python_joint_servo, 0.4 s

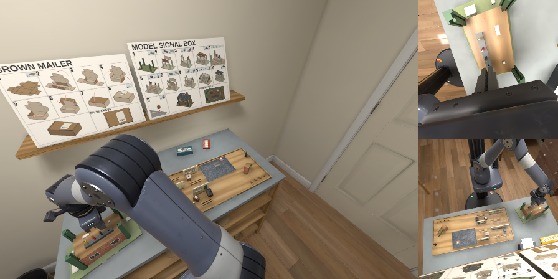R joints -41 43 76 0 61 -60, 443 329 143, 0 -1 -100, 98 19 0, 4. Torso joints 516. Base. Camera 16 112 755, 68 -39 -62, -50 -87 0
arm.servo_j([-0.711, 0.751, 1.331, -0.005, 1.066, -1.047])
arm.gripper.move(0.004)
torso.move(0.516)
base.move(0.000, 0.000, 0.000)

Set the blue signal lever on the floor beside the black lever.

arm.servo_j([-0.712, 0.778, 1.343, -0.004, 1.022, -1.044])
arm.gripper.move(0.000)
